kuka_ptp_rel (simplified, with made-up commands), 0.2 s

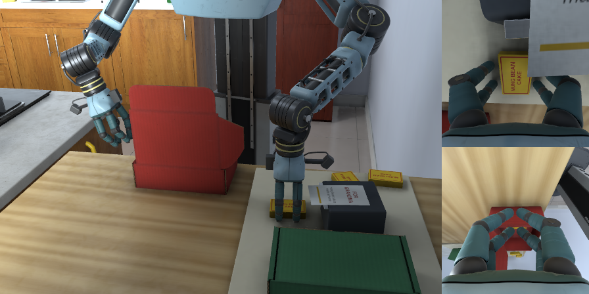R joints 26 25 -35 91 55 -92 -160, 450 -108 102, -10 36 -93, -97 -25 0, 3, tips 18 -10 131, 19 9 131, -19 10 131, -19 -9 131. L joints 39 51 -60 76 63 -71 -140, 476 352 29, 0 0 -100, 95 32 0, 64, tips 18 40 131, 19 -40 131, -19 -40 131, -19 40 131. Torso joints 866. Base. Camera 1336 633 616, -80 -41 -44, -44 90 -3

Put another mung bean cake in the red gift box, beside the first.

R: GRIP(3.0)
L: PTP_REL {A1 -0.02, A2 -0.02, A3 0.00, A4 -0.05, A5 -0.01, A6 0.03, A7 -0.02}
L: GRIP(58.5)
L: SET_thumb({thumb_x 0.0, thumb_y -4.8, thumb_z 0.0})
L: SET_index({index_x 0.0, index_y 4.9, index_z 0.0})
L: SET_middle({middle_x 0.0, middle_y 5.5, middle_z 0.1})
L: SET_ring({ring_x 0.0, ring_y -5.9, ring_z 0.0})
